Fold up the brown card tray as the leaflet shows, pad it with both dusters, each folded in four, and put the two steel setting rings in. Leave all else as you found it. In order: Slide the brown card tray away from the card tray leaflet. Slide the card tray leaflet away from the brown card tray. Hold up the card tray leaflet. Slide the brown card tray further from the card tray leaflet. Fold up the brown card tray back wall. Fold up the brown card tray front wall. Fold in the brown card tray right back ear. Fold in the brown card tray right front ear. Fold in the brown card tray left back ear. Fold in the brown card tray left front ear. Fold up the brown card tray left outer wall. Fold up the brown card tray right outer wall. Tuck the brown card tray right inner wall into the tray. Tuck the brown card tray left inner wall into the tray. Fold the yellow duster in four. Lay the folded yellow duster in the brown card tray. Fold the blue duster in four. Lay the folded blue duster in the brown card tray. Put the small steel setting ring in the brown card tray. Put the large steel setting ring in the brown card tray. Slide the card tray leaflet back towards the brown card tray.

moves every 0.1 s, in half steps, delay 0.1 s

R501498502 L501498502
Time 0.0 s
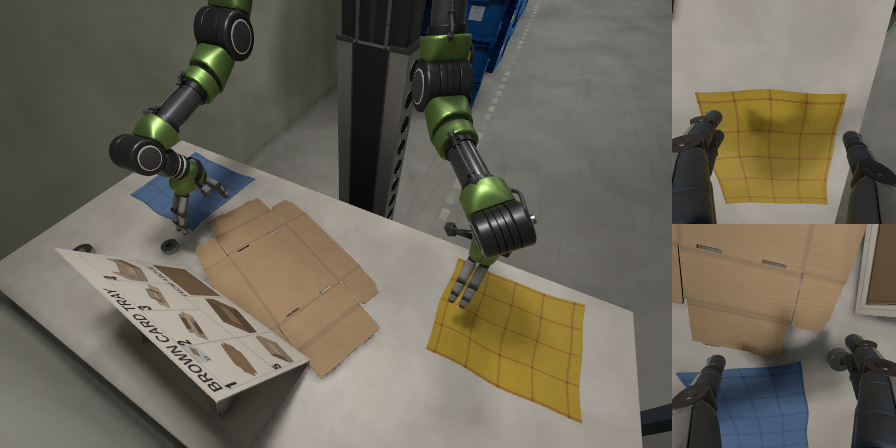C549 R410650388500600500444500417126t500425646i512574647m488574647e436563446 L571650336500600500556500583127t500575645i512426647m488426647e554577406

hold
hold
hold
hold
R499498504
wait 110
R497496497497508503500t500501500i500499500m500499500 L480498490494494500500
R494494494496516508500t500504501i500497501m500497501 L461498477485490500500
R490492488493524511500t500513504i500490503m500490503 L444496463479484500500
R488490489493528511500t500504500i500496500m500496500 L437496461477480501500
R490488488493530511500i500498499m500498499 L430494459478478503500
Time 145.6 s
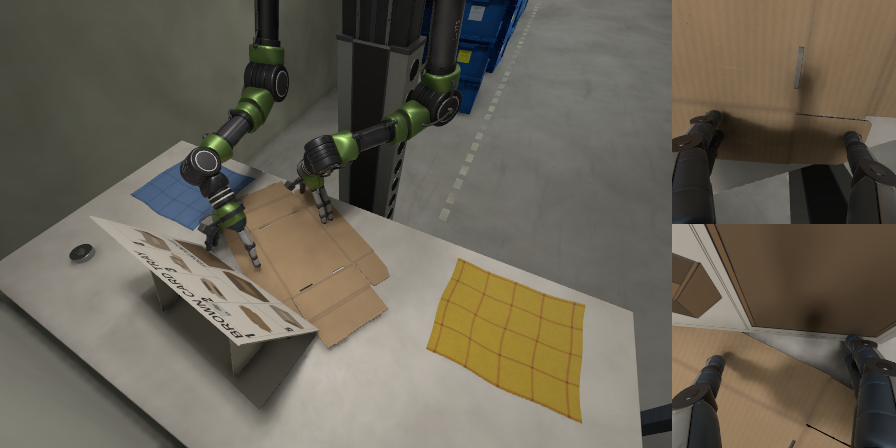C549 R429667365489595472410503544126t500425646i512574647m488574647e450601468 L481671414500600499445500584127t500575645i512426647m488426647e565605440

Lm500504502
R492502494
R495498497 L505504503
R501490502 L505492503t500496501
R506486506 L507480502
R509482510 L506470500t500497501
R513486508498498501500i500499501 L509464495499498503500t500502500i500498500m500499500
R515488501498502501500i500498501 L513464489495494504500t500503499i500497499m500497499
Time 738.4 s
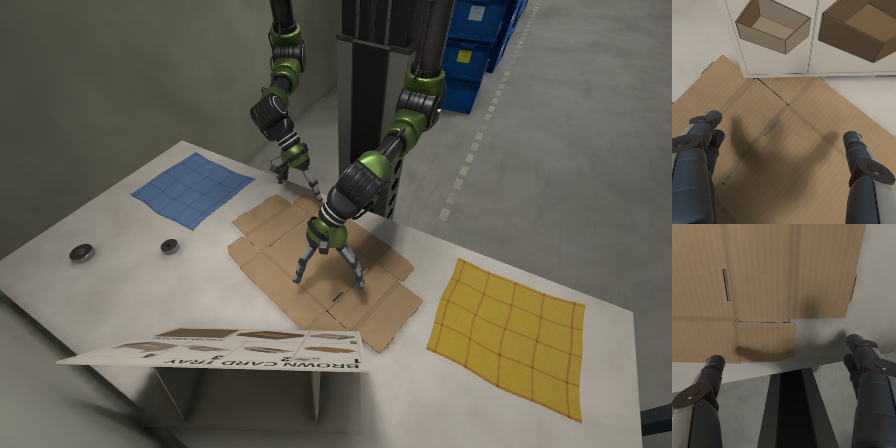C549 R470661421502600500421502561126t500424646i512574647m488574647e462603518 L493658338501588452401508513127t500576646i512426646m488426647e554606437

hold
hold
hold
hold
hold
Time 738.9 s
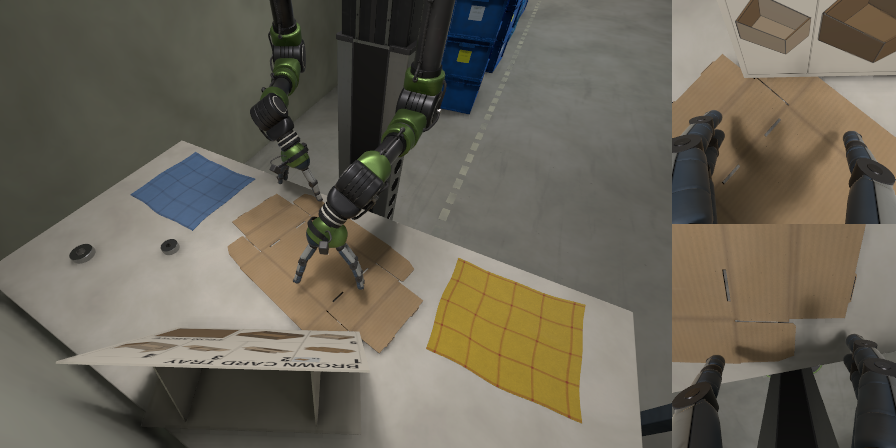C549 R470661421502600500421502561126t500424646i512574647m488574647e462603518 L493658338501588452401508513127t500576646i512426646m488426647e554606437

hold
hold
hold
hold
hold
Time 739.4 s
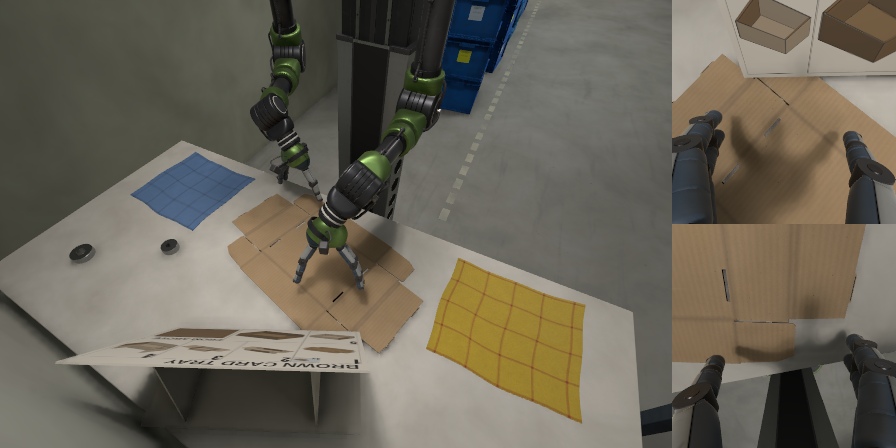C549 R470661421502600500421502561126t500424646i512574647m488574647e462603518 L493658338501588452401508513127t500576646i512426646m488426647e554606437

hold
hold
hold
hold
hold
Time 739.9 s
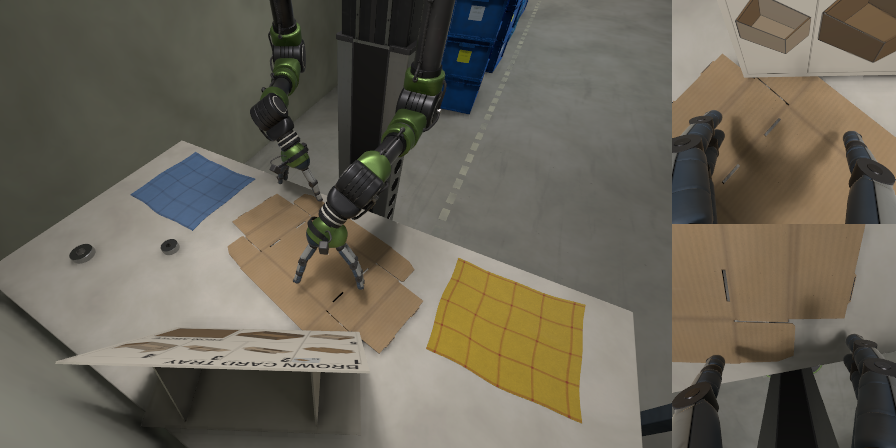C549 R470661421502600500421502561126t500424646i512574647m488574647e462603518 L493658338501588452401508513127t500576646i512426646m488426647e554606437

hold
hold
hold
hold
hold
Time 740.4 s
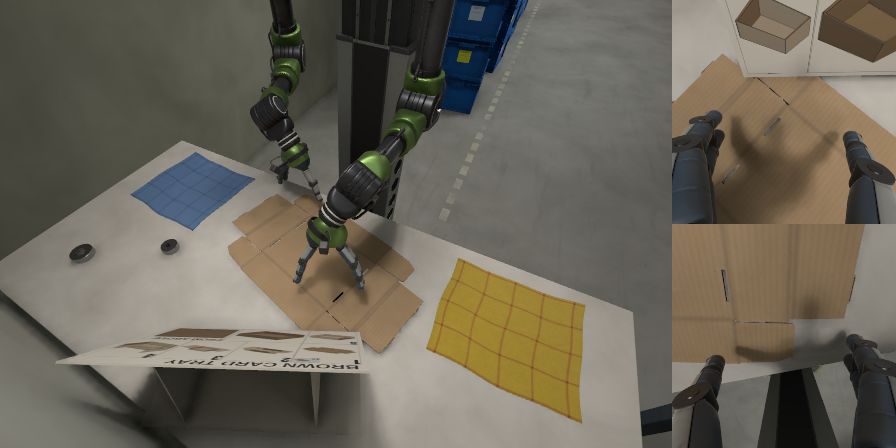C549 R470661421502600500421502561126t500424646i512574647m488574647e462603518 L493658338501588452401508513127t500576646i512426646m488426647e554606437

hold
hold
hold
hold
hold
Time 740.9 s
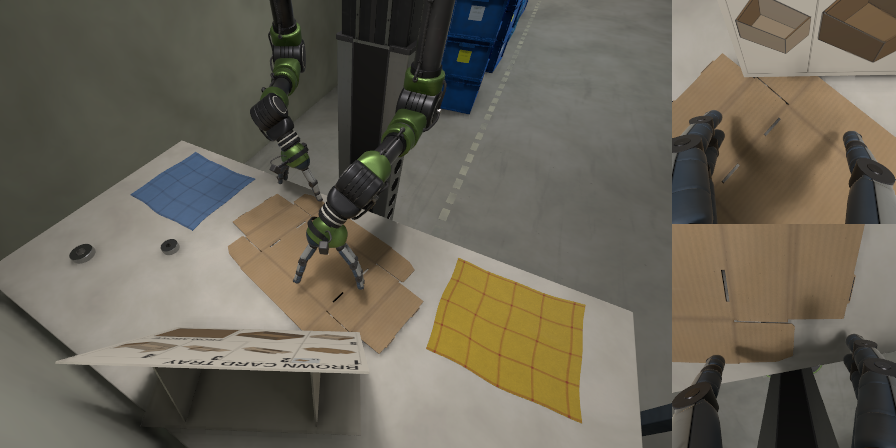C549 R470661421502600500421502561126t500424646i512574647m488574647e462603518 L493658338501588452401508513127t500576646i512426646m488426647e554606437

hold
hold
hold
hold
hold
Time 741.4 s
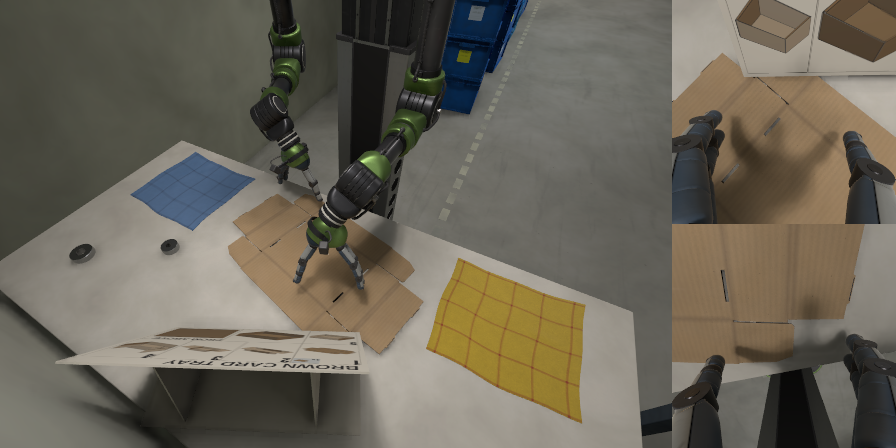C549 R470661421502600500421502561126t500424646i512574647m488574647e462603518 L493658338501588452401508513127t500576646i512426646m488426647e554606437

hold
hold
hold
hold
hold
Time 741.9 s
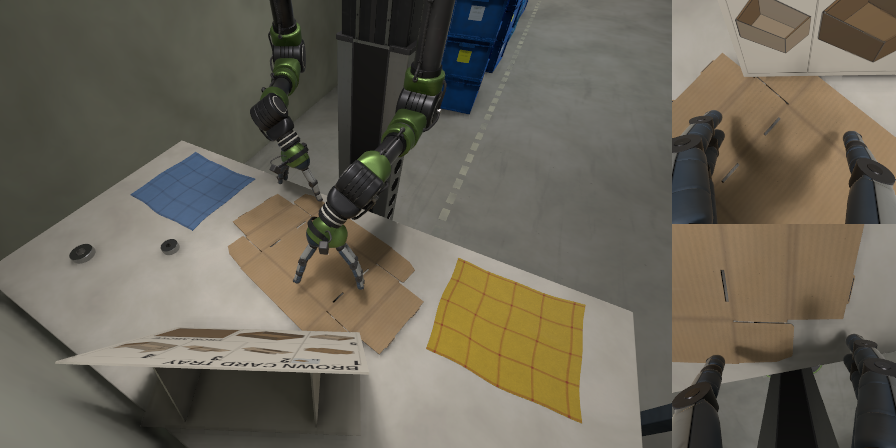C549 R470661421502600500421502561126t500424646i512574647m488574647e462603518 L493658338501588452401508513127t500576646i512426646m488426647e554606437

hold
hold
hold
hold
hold
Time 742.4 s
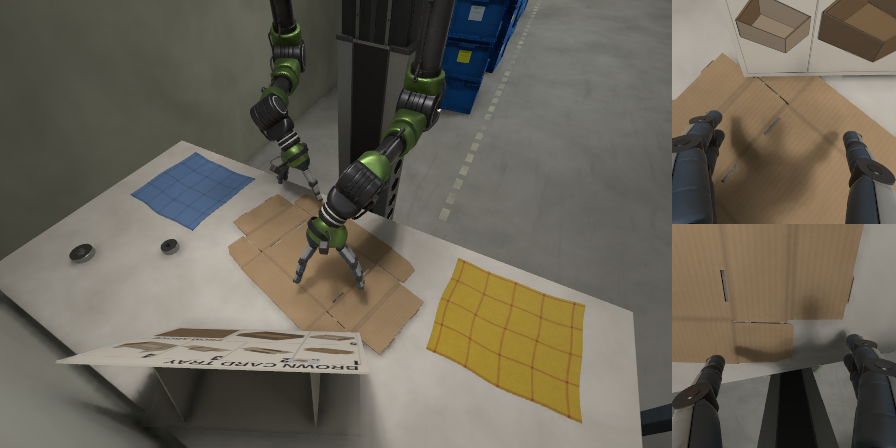C549 R470661421502600500421502561126t500424646i512574647m488574647e462603518 L493658338501588452401508513127t500576646i512426646m488426647e554606437

hold
hold
hold
hold
hold
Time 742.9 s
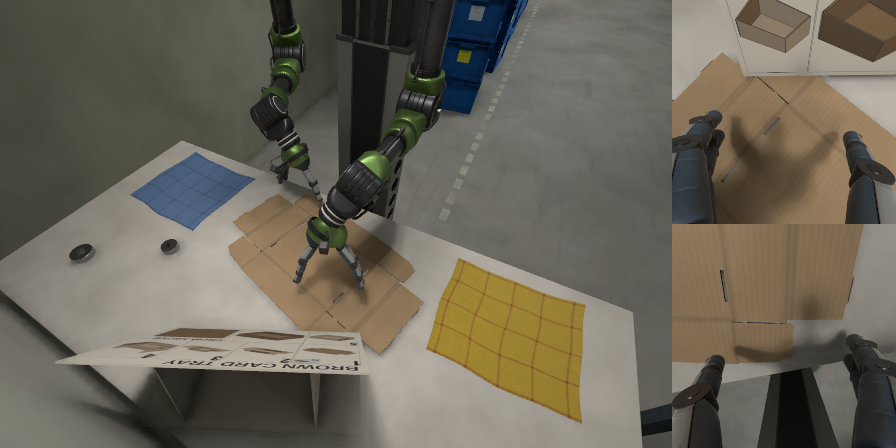C549 R470661421502600500421502561126t500424646i512574647m488574647e462603518 L493658338501588452401508513127t500576646i512426646m488426647e554606437

hold
hold
hold
hold
hold
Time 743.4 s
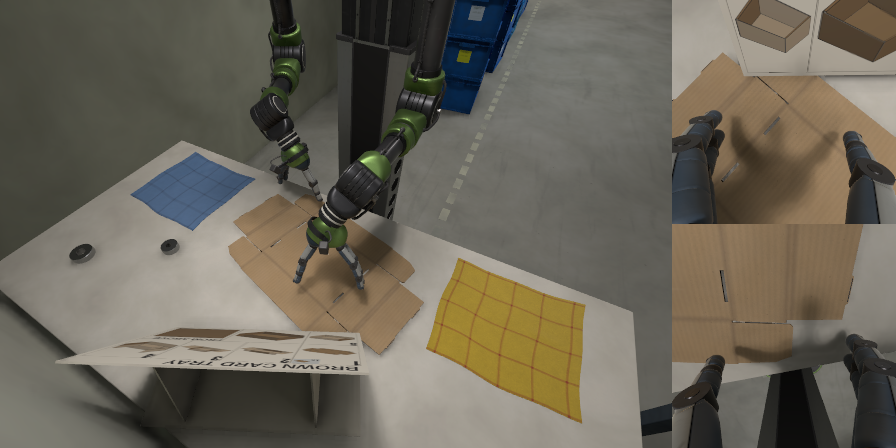C549 R470661421502600500421502561126t500424646i512574647m488574647e462603518 L493658338501588452401508513127t500576646i512426646m488426647e554606437

hold
hold
hold
hold
hold
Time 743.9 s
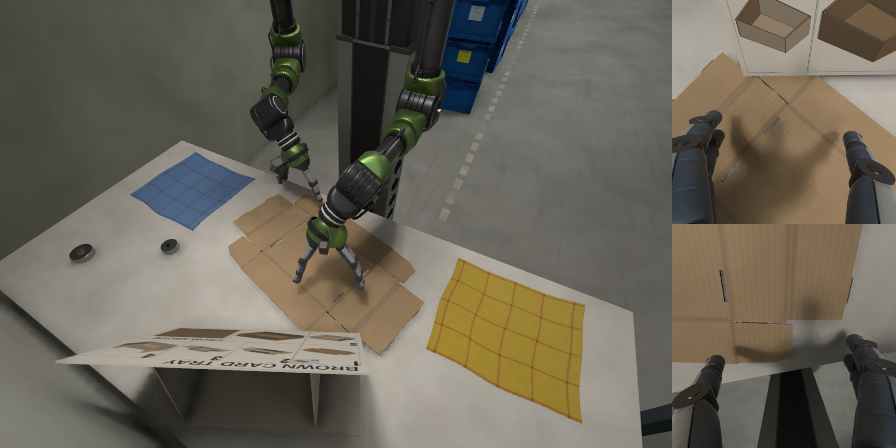C549 R470661421502600500421502561126t500424646i512574647m488574647e462603518 L493658338501588452401508513127t500576646i512426646m488426647e554606437

hold
hold
hold
hold
hold
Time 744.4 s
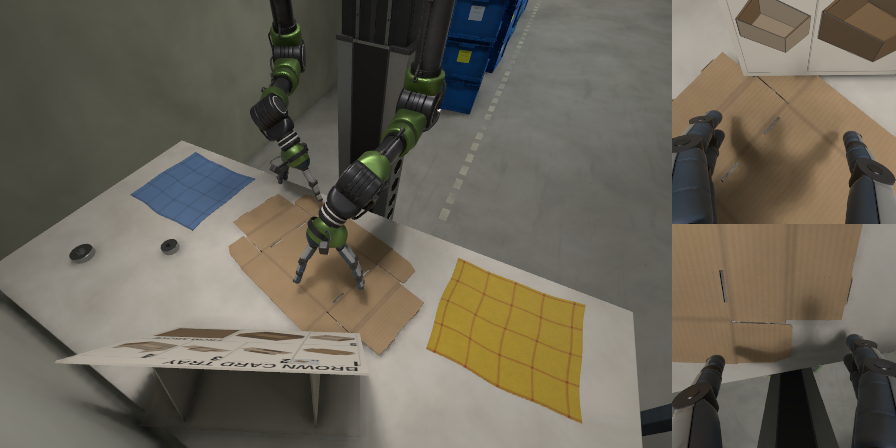C549 R470661421502600500421502561126t500424646i512574647m488574647e462603518 L493658338501588452401508513127t500576646i512426646m488426647e554606437

hold
hold
hold
hold
hold
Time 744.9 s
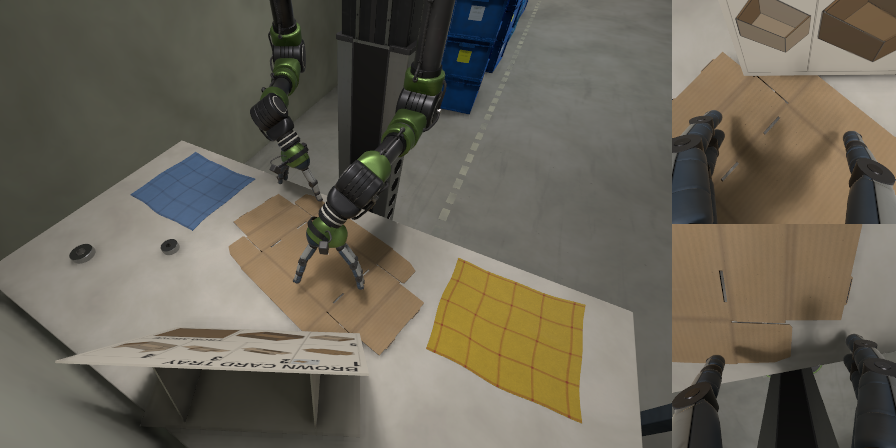C549 R470661421502600500421502561126t500424646i512574647m488574647e462603518 L493658338501588452401508513127t500576646i512426646m488426647e554606437

hold
hold
hold
hold
hold
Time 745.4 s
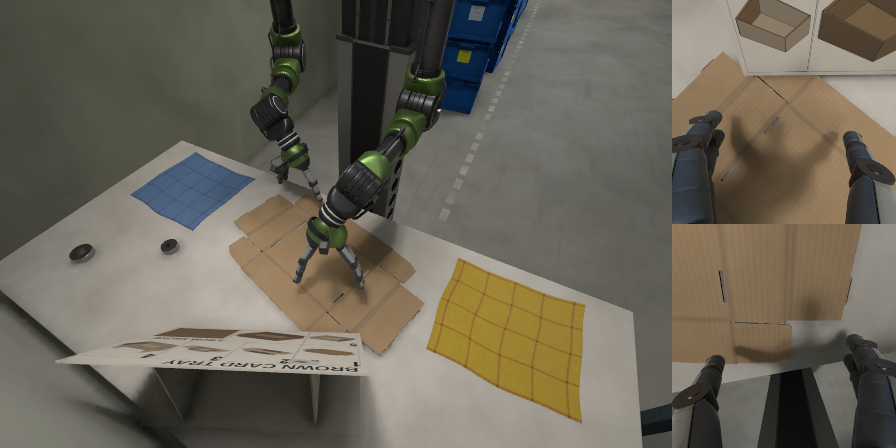C549 R470661421502600500421502561126t500424646i512574647m488574647e462603518 L493658338501588452401508513127t500576646i512426646m488426647e554606437

hold
hold
hold
hold
hold
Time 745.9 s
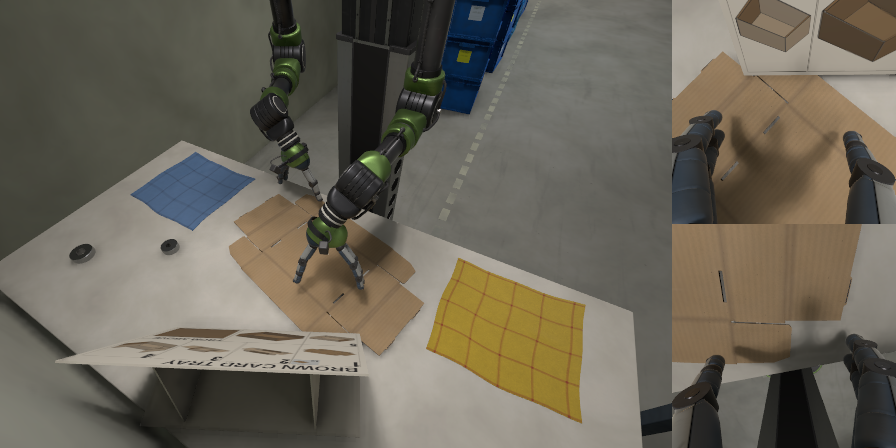C549 R470661421502600500421502561126t500424646i512574647m488574647e462603518 L493658338501588452401508513127t500576646i512426646m488426647e554606437

hold
hold
hold
hold
hold
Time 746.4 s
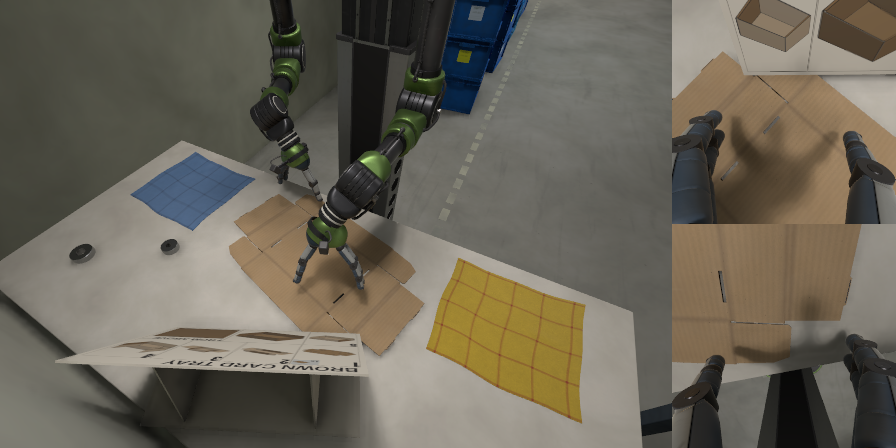C549 R470661421502600500421502561126t500424646i512574647m488574647e462603518 L493658338501588452401508513127t500576646i512426646m488426647e554606437

hold
hold
hold
hold
hold
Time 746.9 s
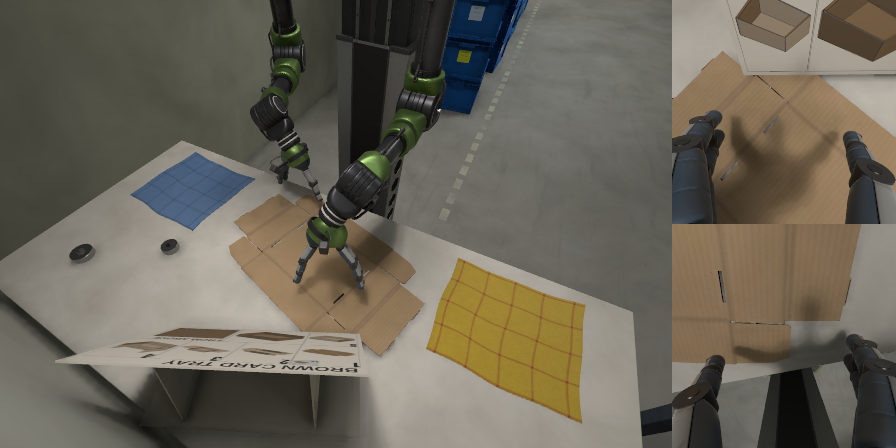C549 R470661421502600500421502561126t500424646i512574647m488574647e462603518 L493658338501588452401508513127t500576646i512426646m488426647e554606437

hold
hold
hold
hold
hold
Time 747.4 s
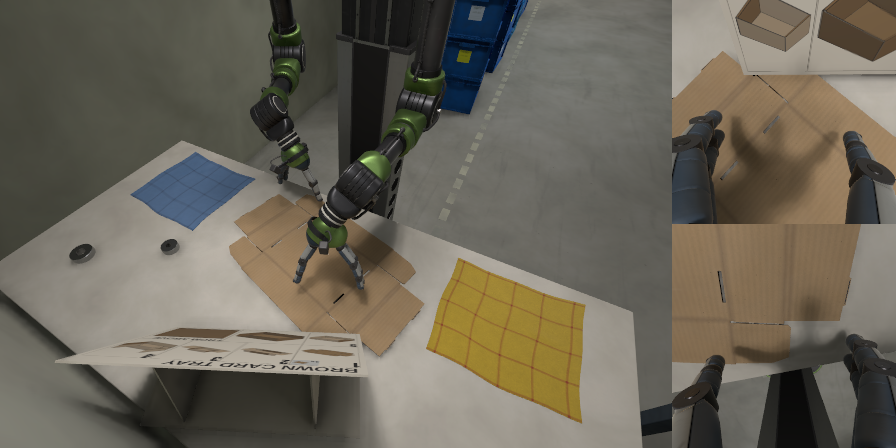C549 R470661421502600500421502561126t500424646i512574647m488574647e462603518 L493658338501588452401508513127t500576646i512426646m488426647e554606437

hold
hold
hold
hold
hold
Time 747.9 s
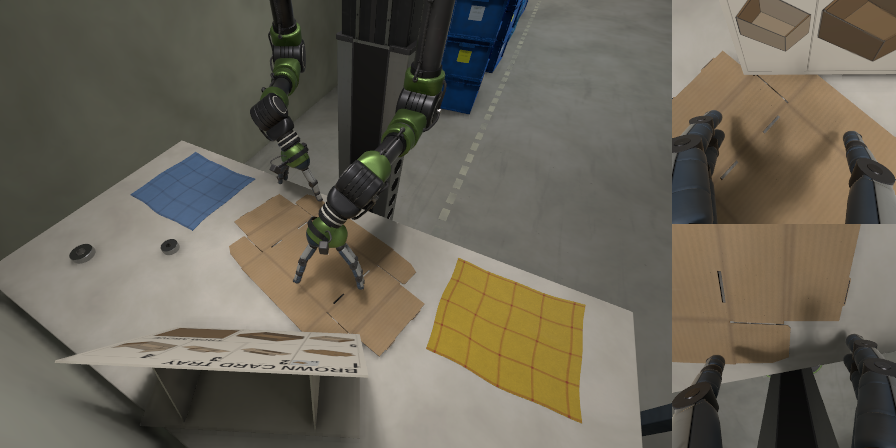C549 R470661421502600500421502561126t500424646i512574647m488574647e462603518 L493658338501588452401508513127t500576646i512426646m488426647e554606437

hold
hold
hold
hold
hold
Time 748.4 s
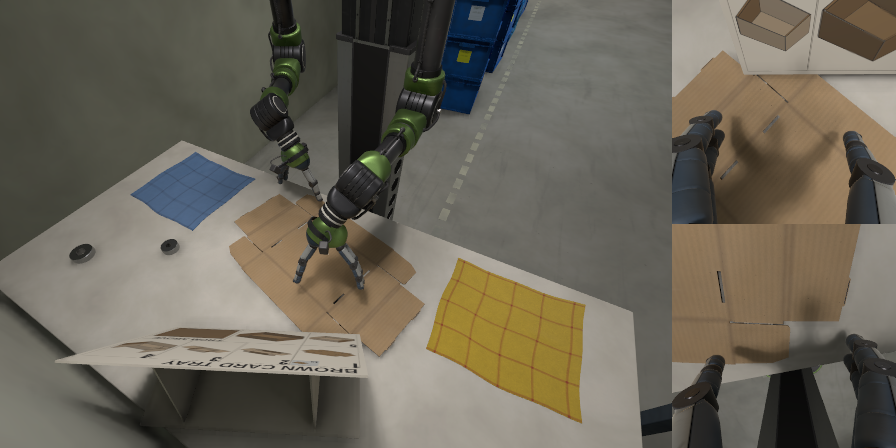C549 R470661421502600500421502561126t500424646i512574647m488574647e462603518 L493658338501588452401508513127t500576646i512426646m488426647e554606437

hold
hold
hold
hold
hold
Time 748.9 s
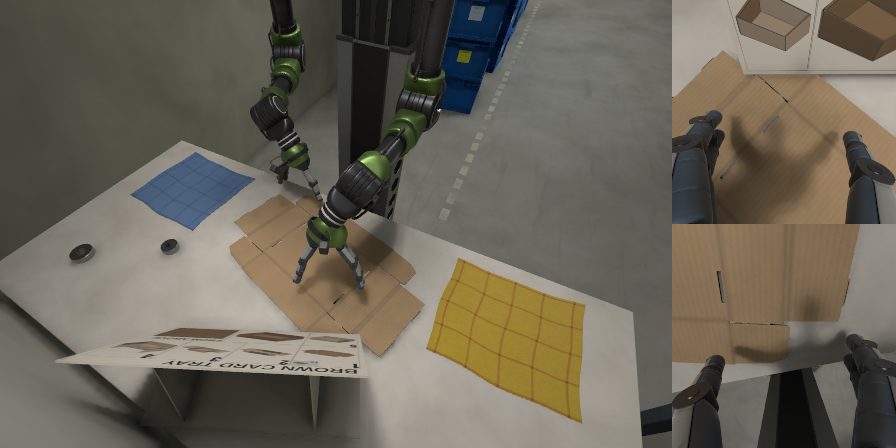C549 R470661421502600500421502561126t500424646i512574647m488574647e462603518 L493658338501588452401508513127t500576646i512426646m488426647e554606437

hold
hold
hold
hold
hold
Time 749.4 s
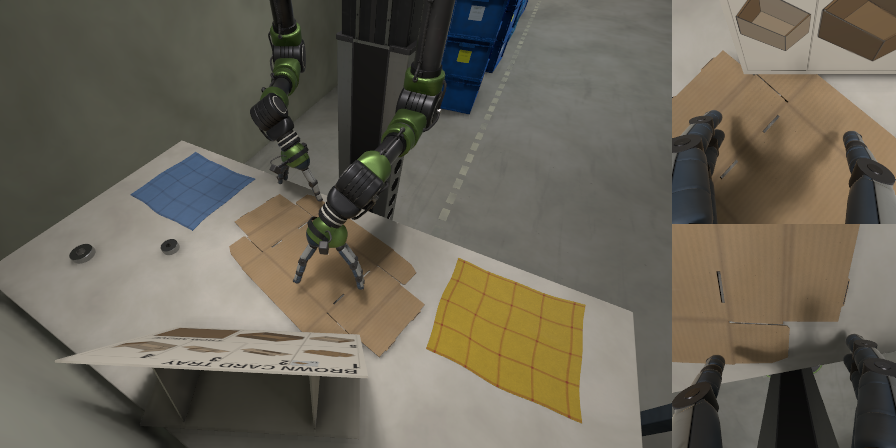C549 R470661421502600500421502561126t500424646i512574647m488574647e462603518 L493658338501588452401508513127t500576646i512426646m488426647e554606437

hold
hold
hold
hold
hold
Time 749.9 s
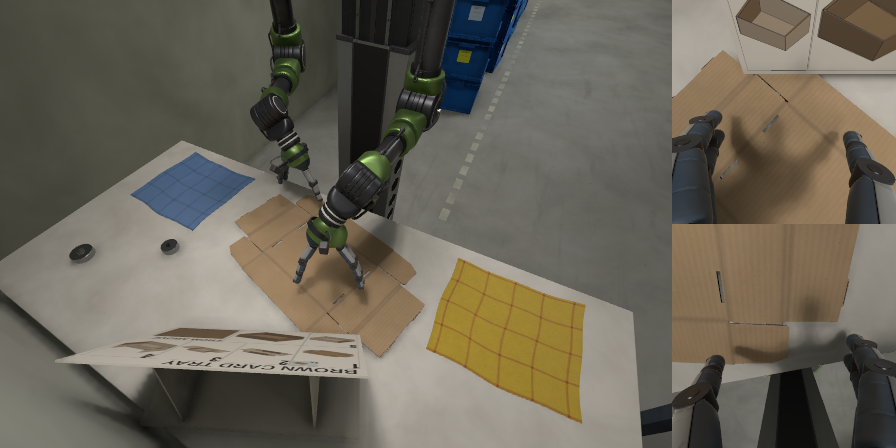C549 R470661421502600500421502561126t500424646i512574647m488574647e462603518 L493658338501588452401508513127t500576646i512426646m488426647e554606437

hold
hold
hold
hold
hold
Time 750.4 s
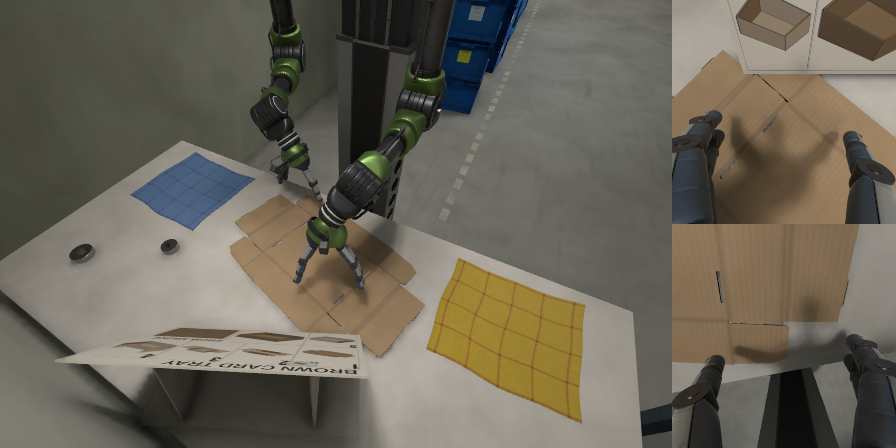C549 R470661421502600500421502561126t500424646i512574647m488574647e462603518 L493658338501588452401508513127t500576646i512426646m488426647e554606437

hold
hold
hold
hold
hold
